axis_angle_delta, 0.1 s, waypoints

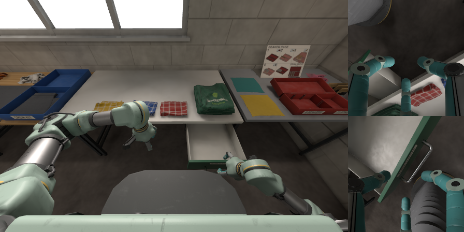R 305 -276 873, 39 0 -92, -92 0 -39, 63, tips 0 -39 147, 34 20 146, -34 20 146. L 393 129 985, 14 1 -99, 13 99 2, 48, tips 0 32 146, 28 -16 146, -28 -16 147. Base. Head 0 49. Camera 102 -1 1503, 66 0 -75, 0 -100 0

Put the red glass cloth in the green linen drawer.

right position: 4.3 3.0 4.9; rotation: -0.03 0.99 0.15 4.4; gripper: 6.2; thumb: 0.0 0.2 0.0; index: 0.0 0.0 0.0; middle: 0.0 0.0 0.0
left position: 0.0 0.1 0.0; rotation: -0.93 0.28 -0.24 0.9; gripper: 4.8; thumb: 0.0 0.1 0.0; index: 0.0 0.0 0.0; middle: 0.0 0.0 0.0
base: 0.0 -0.1 0.0
head: 0.5 -0.1
